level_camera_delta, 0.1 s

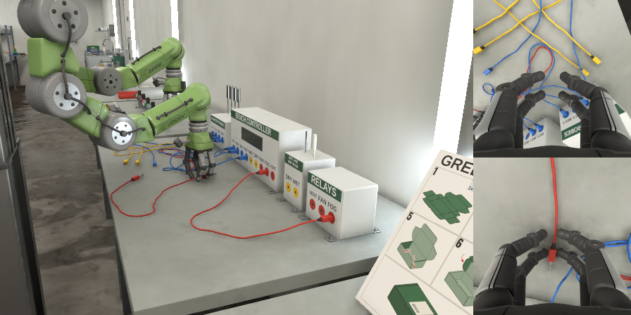R -120 439 1259, 0 100 0, -69 0 72, 14, tips 18 -15 146, 18 15 147, -18 15 147, -18 -15 146. L -244 308 1612, 0 100 0, 36 0 93, 23, tips 18 19 147, 18 -19 147, -18 -19 147, -18 19 146. Base. Camera 454, 0 29 96, 100 0 0

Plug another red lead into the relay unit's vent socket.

R500500499500500500492t500504500i500495500m500495500r500505500 L500500500500500500499t500501500i500500499m500500500r500500500 B500500500
